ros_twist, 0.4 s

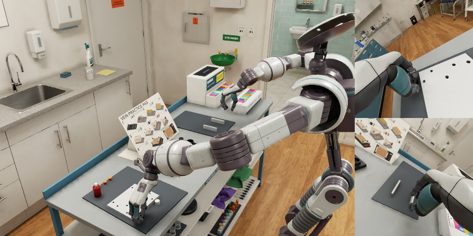R 599 -280 164, 0 1 -100, 100 -5 0, 24, tips 21 35 153, 30 80 155, 6 80 154. L 596 689 33, 0 0 -100, 10 -100 0, 18, tips 22 -38 153, 34 -77 154, 8 -77 154. Base. Camera -115 1495 1023, 48 -76 -44, -85 -52 -3

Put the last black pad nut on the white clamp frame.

right_twist: {linear: {x: 0.000, y: 0.000, z: 0.000}, angular: {x: 0.00, y: 0.00, z: 0.00}}
right_gripper: {position: 0.025}
right_thumb: {thumb_x: 0.000, thumb_y: 0.000, thumb_z: 0.000}
right_index: {index_x: 0.000, index_y: 0.000, index_z: 0.000}
right_middle: {middle_x: 0.000, middle_y: 0.000, middle_z: 0.000}
left_twist: {linear: {x: -0.001, y: -0.050, z: 0.144}, angular: {x: 0.00, y: 0.00, z: -0.19}}
left_gripper: {position: 0.004}
left_thumb: {thumb_x: 0.000, thumb_y: 0.003, thumb_z: 0.003}
left_index: {index_x: -0.001, index_y: -0.003, index_z: -0.001}
left_middle: {middle_x: 0.000, middle_y: -0.002, middle_z: 0.002}
cmd_vel: {linear: {x: 0.000, y: 0.000}, angular: {z: 0.000}}
